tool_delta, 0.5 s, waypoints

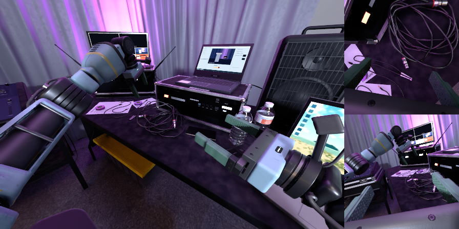R 103 160 230, -64 -7 77, 77 0 64, 110. L -163 190 640, 20 94 28, -21 32 -92, 110. Head 34 28. Camera 396, 0 48 88, 100 0 0

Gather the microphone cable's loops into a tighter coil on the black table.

R500500500 L515490542506506419500 E499500
